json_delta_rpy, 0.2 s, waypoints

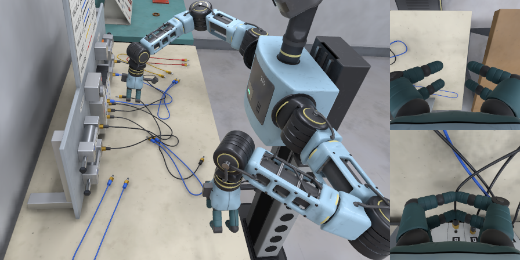R 514 -314 41, 12 0 -99, 0 100 0, 0, tips 19 -4 109, 19 6 108, -19 5 108, -19 -5 108. L 295 368 192, -1 1 -100, 1 100 1, 36, tips 19 26 111, 19 -26 110, -19 -26 111, -19 26 110. Base. Camera 474 792 842, -16 -74 -65, -99 13 11

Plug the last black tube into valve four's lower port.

{"right": {"position": {"x": 3.1, "y": -0.2, "z": -2.3}, "rotation": {"roll": -0.1, "pitch": -0.5, "yaw": 0.0}, "thumb": {"thumb_x": 0.0, "thumb_y": 15.1, "thumb_z": -15.5}, "index": {"index_x": 0.0, "index_y": -21.2, "index_z": -22.8}, "middle": {"middle_x": 0.0, "middle_y": -19.5, "middle_z": -21.7}, "ring": {"ring_x": 0.0, "ring_y": 19.7, "ring_z": -21.7}}, "left": {"position": {"x": -0.1, "y": -0.1, "z": 0.0}, "thumb": {"thumb_x": 0.0, "thumb_y": 0.9, "thumb_z": -0.3}, "index": {"index_x": 0.0, "index_y": -0.7, "index_z": 0.1}, "middle": {"middle_x": 0.0, "middle_y": -0.5, "middle_z": 0.1}, "ring": {"ring_x": 0.0, "ring_y": 1.0, "ring_z": 0.2}}, "base": {"forward": -0.1, "left": 0.2, "turn_left": 0.0}}
